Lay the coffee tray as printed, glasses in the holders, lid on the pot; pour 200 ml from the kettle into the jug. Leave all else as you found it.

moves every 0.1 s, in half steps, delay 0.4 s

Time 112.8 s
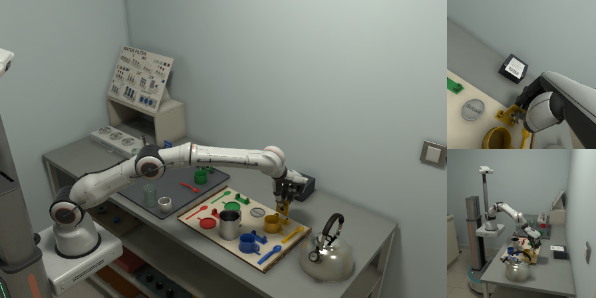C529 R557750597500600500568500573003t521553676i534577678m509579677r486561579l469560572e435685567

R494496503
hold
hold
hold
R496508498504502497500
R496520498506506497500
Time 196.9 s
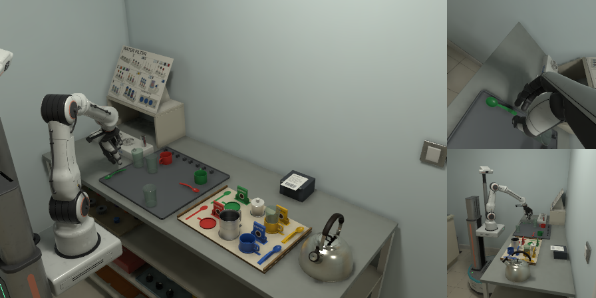C529 R369761696534594501440521577022t521545676i534588678m509588678r486557594l470556585e360642583

R501512498
R502508496
R500504496
Ri500501501
hold
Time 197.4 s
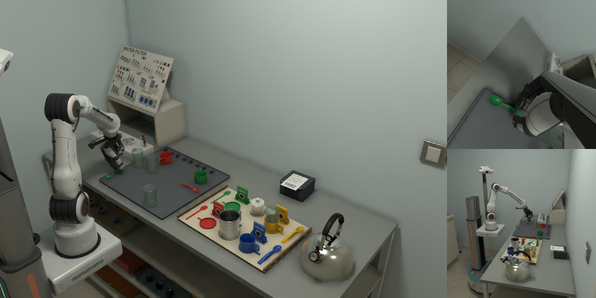C529 R370767697534594501440521577022t521545676i534588678m509588678r486557594l470556585e361643587

Ri500503501
Ri500504501
R505500496i500505501
R506500492
R508500489i501505501
R511500488i501504501
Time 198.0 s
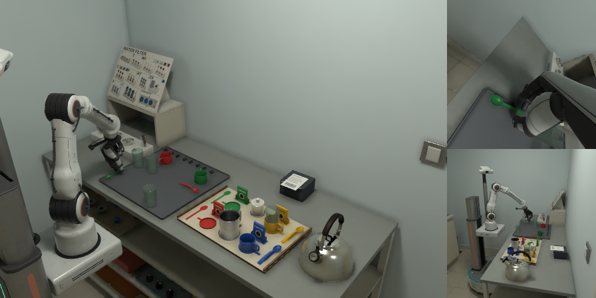C529 R369767696534594501440521577021t521544676i533585677m509588678r486557594l470556585e361643587

R511500488
R511500488
R508500489i501500500
R506498492i500499500
R505498496
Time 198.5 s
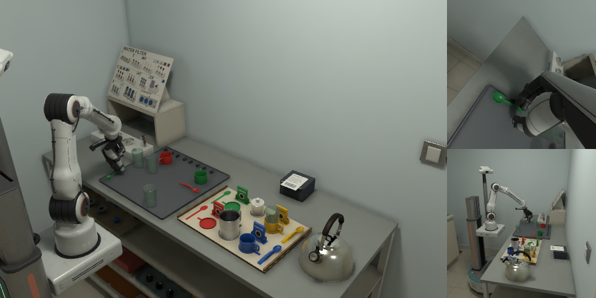C529 R372768694534594501440520577024t521544676i534591679m509588678r486557594l470556585e361643585

Ri500498500
hold
hold
Ri499499499
hold
